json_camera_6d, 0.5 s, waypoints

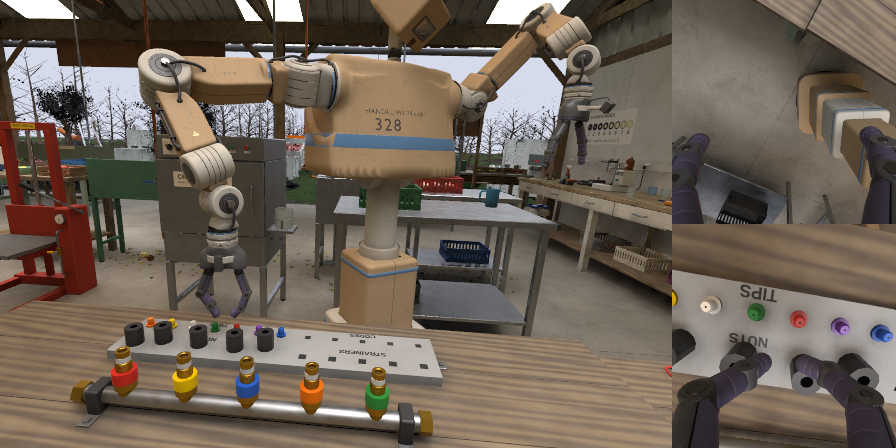R -233 183 716, -4 97 23, 100 3 6, 21, tips 0 -19 146, 0 18 146. L 601 -170 888, -4 97 23, -90 7 -44, 126, tips 0 75 146, 0 -74 147. Base. Camera 1275, 4 -97 -23
{"right": {"position": [-0.233, 0.183, 0.716], "rotation": [-0.050, -0.230, 0.972, 0.998, 0.027, 0.057], "gripper": 0.021, "thumb": [0.000, -0.019, 0.146], "index": [0.000, 0.018, 0.146]}, "left": {"position": [0.601, -0.170, 0.888], "rotation": [0.441, 0.221, -0.870, -0.897, 0.068, -0.437], "gripper": 0.126, "thumb": [0.000, 0.075, 0.146], "index": [0.000, -0.074, 0.147]}, "base": [0.000, 0.000, 0.000]}

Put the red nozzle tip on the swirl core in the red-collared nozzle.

{"right": {"position": [-0.219, 0.201, 0.750], "rotation": [0.069, -0.228, 0.971, 0.997, 0.056, -0.058], "gripper": 0.021, "thumb": [0.000, -0.019, 0.146], "index": [0.000, 0.019, 0.146]}, "left": {"position": [0.601, -0.170, 0.888], "rotation": [0.441, 0.221, -0.870, -0.897, 0.067, -0.437], "gripper": 0.126, "thumb": [0.000, 0.075, 0.146], "index": [0.000, -0.074, 0.147]}, "base": [0.000, 0.000, 0.000]}
